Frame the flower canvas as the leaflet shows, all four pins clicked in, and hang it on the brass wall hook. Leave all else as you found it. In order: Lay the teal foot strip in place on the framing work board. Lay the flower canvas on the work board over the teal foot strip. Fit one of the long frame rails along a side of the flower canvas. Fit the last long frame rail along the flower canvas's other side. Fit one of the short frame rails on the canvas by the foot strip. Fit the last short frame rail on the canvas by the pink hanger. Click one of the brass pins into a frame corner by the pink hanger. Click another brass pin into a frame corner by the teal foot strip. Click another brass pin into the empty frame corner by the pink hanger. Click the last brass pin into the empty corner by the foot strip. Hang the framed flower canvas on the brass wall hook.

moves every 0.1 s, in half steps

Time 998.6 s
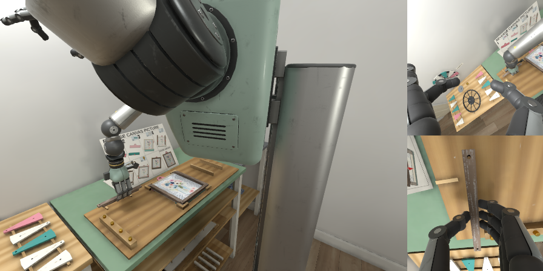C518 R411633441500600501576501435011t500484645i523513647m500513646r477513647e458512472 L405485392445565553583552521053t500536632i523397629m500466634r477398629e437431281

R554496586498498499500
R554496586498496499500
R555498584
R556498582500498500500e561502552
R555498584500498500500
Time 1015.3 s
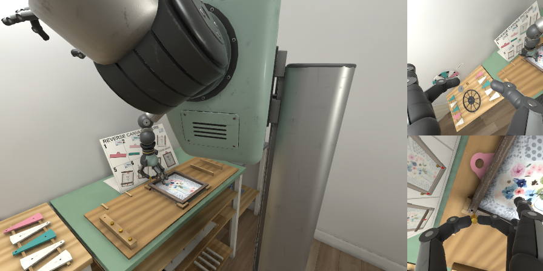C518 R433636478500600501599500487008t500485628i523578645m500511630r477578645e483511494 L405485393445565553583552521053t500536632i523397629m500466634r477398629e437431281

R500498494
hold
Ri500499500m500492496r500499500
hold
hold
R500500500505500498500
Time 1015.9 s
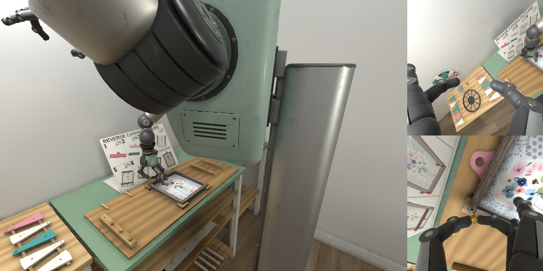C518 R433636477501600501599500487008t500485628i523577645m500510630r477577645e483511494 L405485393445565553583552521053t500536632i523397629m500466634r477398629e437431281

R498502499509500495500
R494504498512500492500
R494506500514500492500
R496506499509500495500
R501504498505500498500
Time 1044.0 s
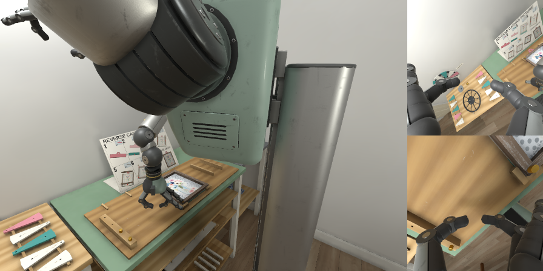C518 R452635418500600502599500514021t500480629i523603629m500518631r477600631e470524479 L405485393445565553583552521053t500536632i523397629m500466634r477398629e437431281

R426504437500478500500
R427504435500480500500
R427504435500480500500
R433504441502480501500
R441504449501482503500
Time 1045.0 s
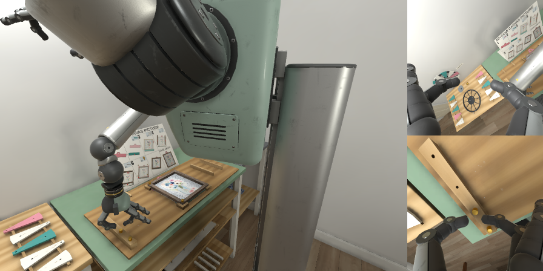C518 R425637396499600502592500538021t500480629i523603629m500518631r477600631e451526451 L405485392445565553583552521053t500536632i523397629m500466634r477398629e437431281

hold
hold
R501500503
R502500505
hold
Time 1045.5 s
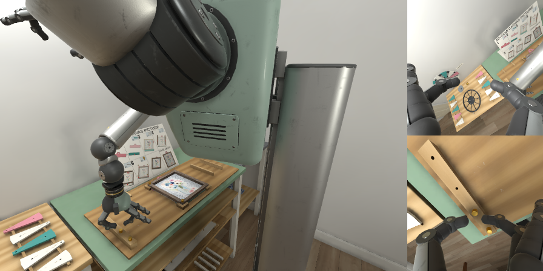C518 R425637397499600502592500538021t500480629i523603629m500518631r477600631e451526452 L405485392445565553583552521053t500536632i523397629m500466634r477398629e437431281

hold
hold
R503512499498500499500t500501499m500498499r500502498
R503524499t500503499i500497503m500495498r500500499
R503524499t500501500i500500501m500499500r500502498
R501518498t500503499i500498502m500497499r500502498
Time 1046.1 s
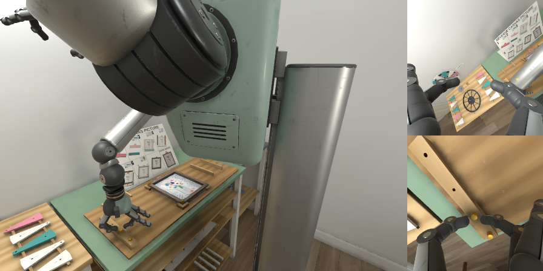C518 R426641396500600501592500538017t500481628i523602630m500516630r477598633e452528451 L405485392445565553583552521053t500536632i523397629m500466634r477398629e437431281

R503516499t500500501i500501499m500501501r500504496
R504512501m500501501
R502504501
R502502501
Rt500501501m500499501
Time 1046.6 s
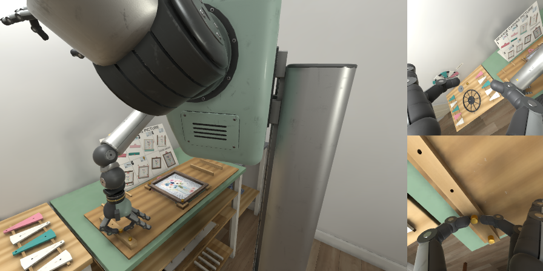C518 R426644396500600501592500538016t500482628i523601630m500516630r477598633e452530450 L405484392445565553583552521053t500536632i523397629m500466634r477398629e437431281

Rt500504501m500496501
hold
Rt500504500m500495500
Rt500504500m500495500
Rt500500499i500501499m500498499
Rt500501499i500499501m500496498r500502498
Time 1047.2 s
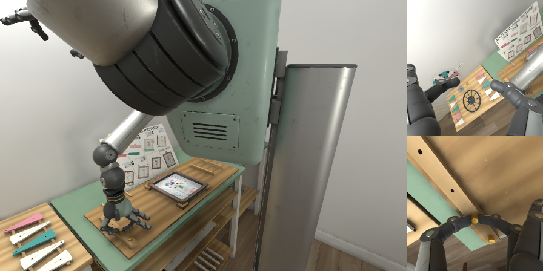C518 R426644396500600501592500538009t500485629i523601630m500512630r477598633e452530450 L405485392445565553583552521053t500536632i523397629m500466634r477398629e437431281

Rt500503498i500495504m500493496r500499501
Ri500492506r500496503
Rt500504498i500493506m500493497r500495504
Rt500504499i500493505r500495504
Ri500493504r500495504
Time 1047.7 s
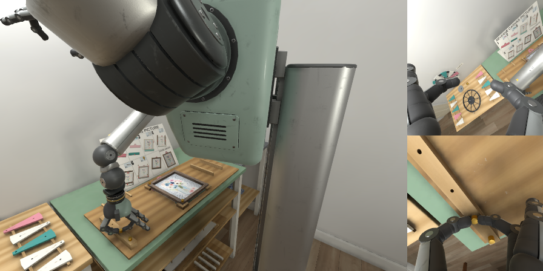C518 R426644396500600501592500538008t500485628i523593637m500511629r477593637e452530450 L405485392445565553583552521053t500536632i523397629m500466634r477398629e437431281

Ri500493504
R502498501i500493504
R502488501i500493504
R502476501
R502466501t500505498i500495502m500493497
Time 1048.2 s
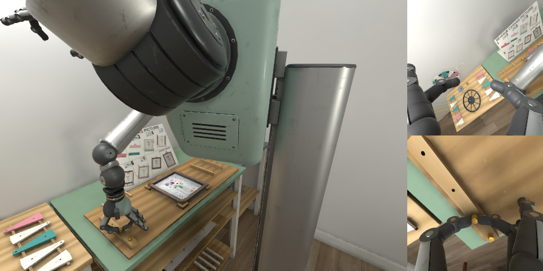C518 R425642396500600501592500538008t500486628i523582643m500511630r477587641e452528451 L405485392445565553583552521053t500536632i523397629m500466634r477398629e437431281

R505462504
R510460523500502500500i500497501
R516462547500506500500
R524476572498510499500e526474566
R529490591498512499500
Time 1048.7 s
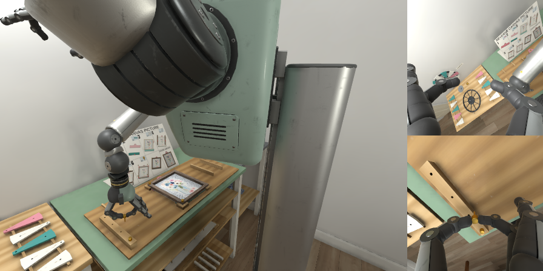C518 R428633405500600501594500534008t500486628i523578645m500512630r477587641e455522462 L405484392445564554583552521053t500536632i523397629m500466634r477398629e437431281

R533498603500514500500
R533498601500514500500
R532498599500514500500
R532498600500514500500
R530498598500514500500
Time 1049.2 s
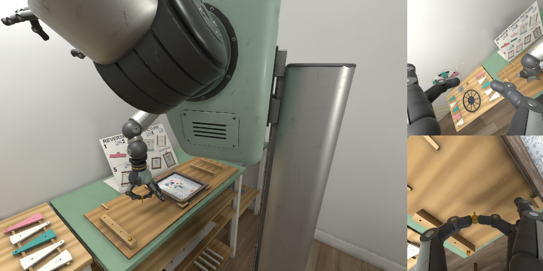C518 R437632433500600501598500522008t500486628i523578645m500512630r477587641e471518483 L405485393445565553583552521053t500536632i523397629m500466634r477398629e436431281

R532498600501514498500
R532498600500514500500e562478550
R532498600500514500500e563476546
R532496600500516500500e566480541
R532496599500516500500e562484533
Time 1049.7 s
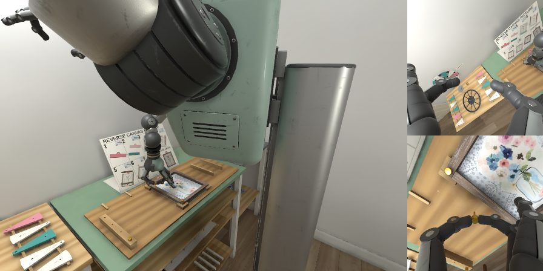C518 R445632461500600500600500508008t500486628i523578645m500512630r477587641e489512497 L405484393445565553583552521053t500536632i523397629m500466634r477398629e437431281

R532498599500514500500e561482530
R530498598502514501500
R529496597502514501500
R532496600500514500500
R532498600500514500500
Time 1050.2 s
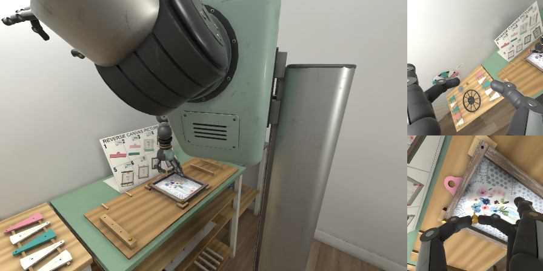C518 R454631488500600500600500494008t500486628i523578645m500512630r477587641e506508503 L405485393445565553583552521053t500536632i523397629m500466634r477398629e437431281

R530502598502512501500
R528510586502508501500m500492496
R525514579500506500500
R519514561
R514512542e494502498
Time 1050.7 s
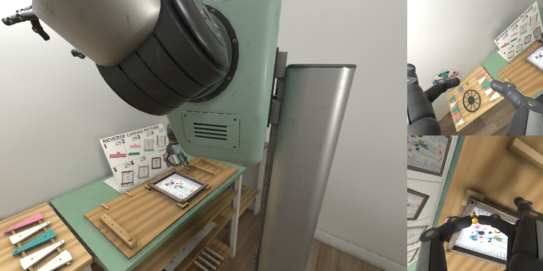C518 R461635512500600500599500487008t500486628i523578645m500511630r477587641e513508505 L405485393445565553583552521053t500536632i523397629m500466634r477398629e437431281

R509506521
R502500505
hold
hold
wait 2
R500496496
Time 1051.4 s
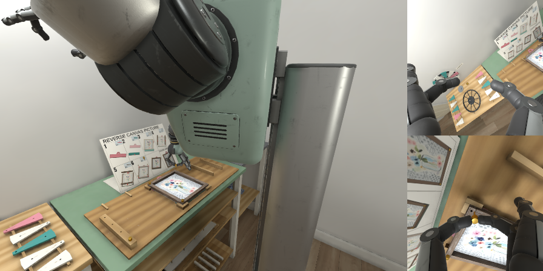C518 R462636515500600500599500487008t500486628i523578645m500511630r477587641e512508505 L405485393445565553583552521053t500536632i523397629m500466634r477398629e436431281

hold
R500496496
hold
hold
hold
R501500498
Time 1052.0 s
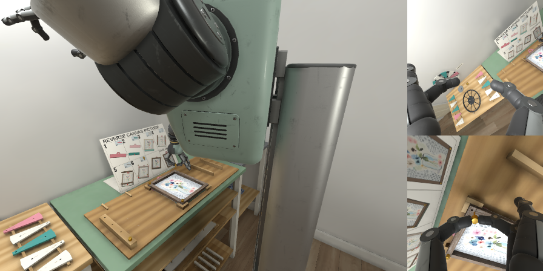C518 R462636514500600500599500487008t500486628i523578645m500511630r477587641e512508505 L405485393445565553583552521053t500536632i523397629m500466634r477398629e436431281

R497502497
R495504496
R493504495
R494504498
R498504499
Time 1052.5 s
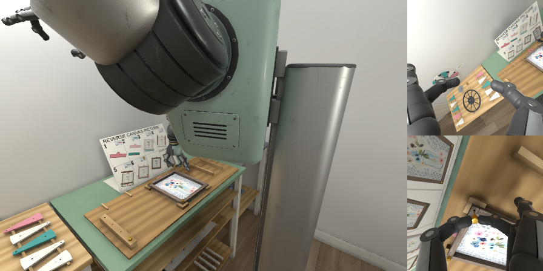C518 R460637514500600500599500487008t500486628i523578645m500511630r477587641e510509504 L405485393445565553583552521053t500536632i523397629m500466634r477398629e436431281

R501506498
R501506496
R501506496
R501506498
R501508498
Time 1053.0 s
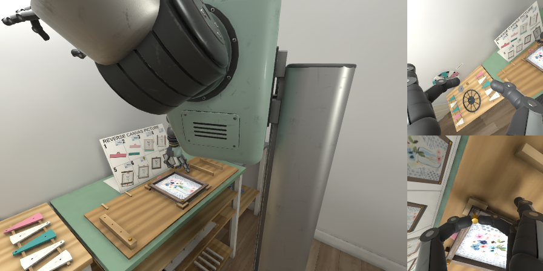C518 R460640514500600500599500487008t500486628i523578645m500512630r477587641e509511504 L405485393445565553583552521053t500536632i523397629m500466634r477398629e436431281

R501508498
R501506498
R501496498
hold
hold
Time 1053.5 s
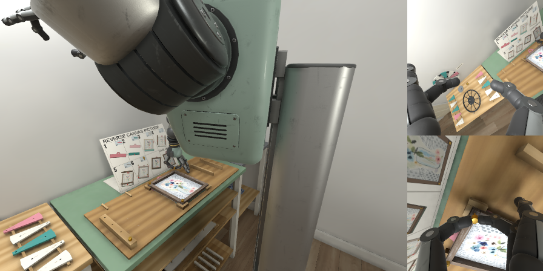C518 R460640514500600500599500487008t500486628i523578645m500511630r477587641e508511503 L405485393445565553583552521053t500536632i523397629m500466634r477398629e436431281

R501496496
R501496496
hold
R501498498t500506497i500502499m500488493r500503498
R501502498t500512493i500503499m500480486r500504497
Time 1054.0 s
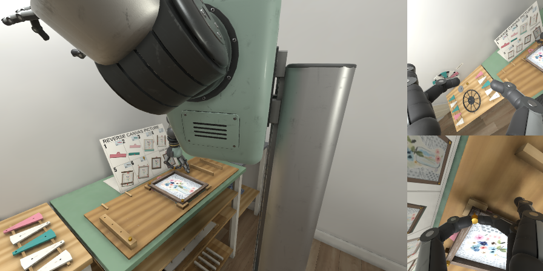C518 R460640514500600501599500487007t500486628i523579644m500511630r477588641e508511503 L405485393445565553583552521053t500536632i523397629m500466634r477398629e436431281

R501504498t500515490i500502499m500475481r500503498
R501506498i500499500r500501499
R499508497t500515491i500498501m500474481
R497506497t500514492i500498501
R501506498
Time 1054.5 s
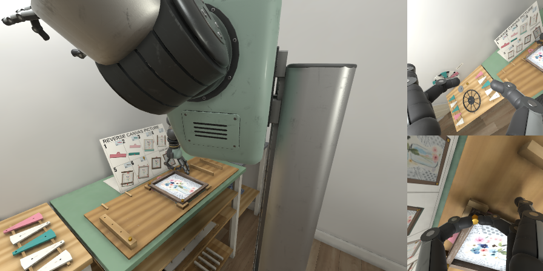C518 R460642514500600501599500487005t500488627i523579645m500511629r477585642e507512503 L405485393445565553583552521053t500536632i523397629m500466634r477398629e436431281

Rm500475482r500503498
R501500496
R501494496
R503490497t500510495m500483490r500502499
R503490499t500502499m500495498r500501500
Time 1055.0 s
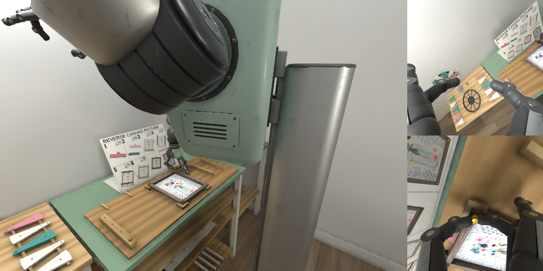C518 R460642514500600500599500487006t500487628i523578645m500511629r477586642e508512503 L405485393445565553583552521053t500536632i523397629m500466634r477398629e436431281

Rt500500499m500499500
Rt500499499m500500499r500499500
Rm500500499r500499501
Rt500499499m500500499r500500501
Rt500497499i500503499m500503499r500503499
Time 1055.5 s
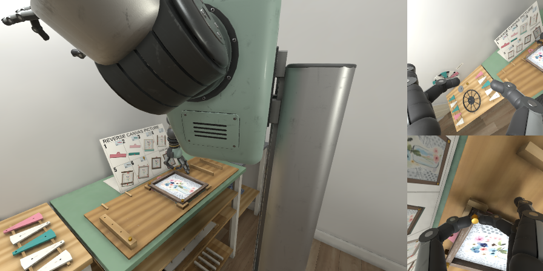C518 R460641514500600500599500487011t500485628i523578645m500513630r477586642e508512503 L405485393445565553583552521053t500536632i523397629m500466634r477398629e437431281

Rt500496499m500504499
Rt500496500
Rt500498501i500509495m500502501r500507495
R501494496i500513492m500501501r500511492
R501486498i500516490m500501501
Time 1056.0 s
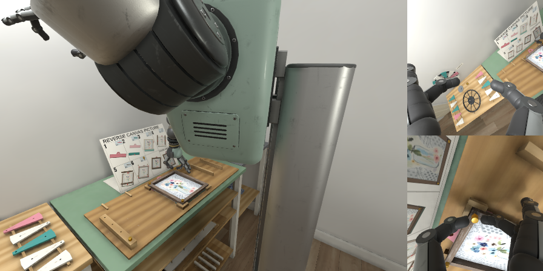C518 R460641514500600500599500487018t500481628i523590639m500517630r477594636e508512503 L405485393445565553583552521053t500536632i523397629m500466634r477398629e436431281

R501478498i500513491m500501501r500510492
R501474496502500501500t500500501i500509493
R501476498r500505496
Ri500503497
hold
